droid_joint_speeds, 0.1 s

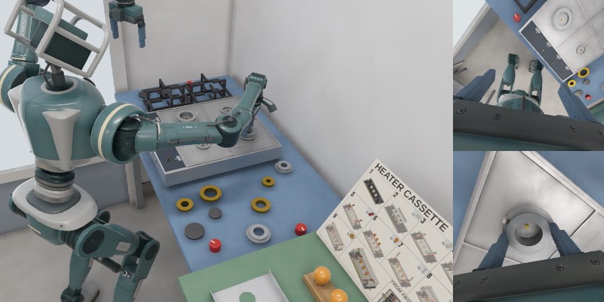R joints 80 44 -72 60 -98 98 94, 567 -364 122, -6 5 -100, -98 -19 5, 71. L joints 151 12 -109 80 -32 99 -118, 352 22 462, 0 0 -100, 0 -100 0, 110. Torso joints 343. Base. Camera -634 -951 1066, 68 38 -62, 53 -85 6

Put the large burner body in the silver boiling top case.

[0.01, -0.05, -0.01, -0.14, -0.02, -0.02, -0.08, 0.44, 0.00, 0.00, 0.00, 0.00, 0.00, 0.00, 0.00, 0.00, 0.000, 0.000, 0.000, 0.00]
